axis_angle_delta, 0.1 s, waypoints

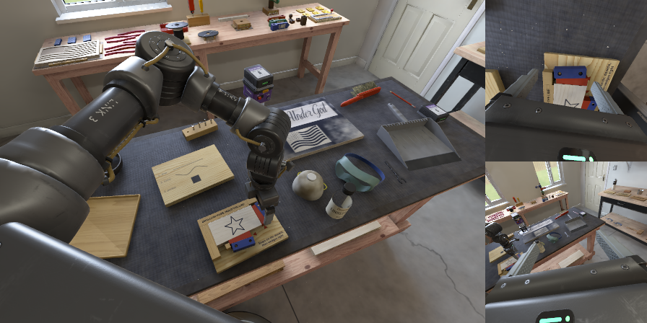R 209 -483 500, 94 19 -29, 22 -97 7, 110. L 460 94 58, -1 0 -100, -78 -63 0, 103. Base. Head 20 50. Camera 122 26 666, 60 22 -77, 34 -94 0

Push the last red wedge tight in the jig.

right position: 0.0 0.1 0.0
left position: -0.1 0.0 -0.7
base: 0.0 0.0 0.0
head: -0.4 -0.1
